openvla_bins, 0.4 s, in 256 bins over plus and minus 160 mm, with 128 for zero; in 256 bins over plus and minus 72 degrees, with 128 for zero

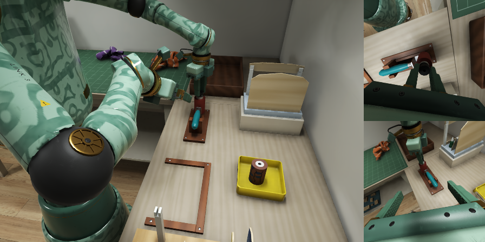R -34 -81 727, 38 10 92, 88 26 -39, 110. L 71 -117 947, 2 81 58, 65 -45 61, 26. Base. Camera 580, -2 -81 -58

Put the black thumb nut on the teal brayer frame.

128 128 128 128 128 128 255 128 128 128 127 121 123 95 128 128 128
